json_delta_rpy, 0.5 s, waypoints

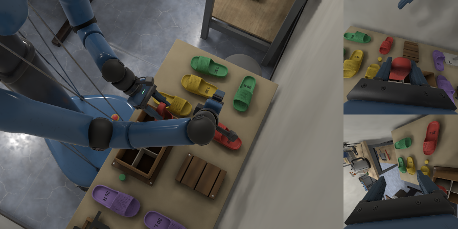R 607 143 330, -2 65 -76, 0 -76 -65, 84. L 446 81 236, 80 -4 -60, -1 -100 6, 48. Base. Camera 650 -255 1367, -14 28 -95, 89 45 0

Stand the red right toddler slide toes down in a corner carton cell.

{"right": {"position": {"x": -0.5, "y": 0.6, "z": -0.5}, "rotation": {"roll": 0.0, "pitch": -0.1, "yaw": -0.3}}, "left": {"position": {"x": 0.8, "y": -0.1, "z": -63.5}, "grip": 0.48}, "base": {"forward": 0.1, "left": 0.2, "turn_left": 0.0}}
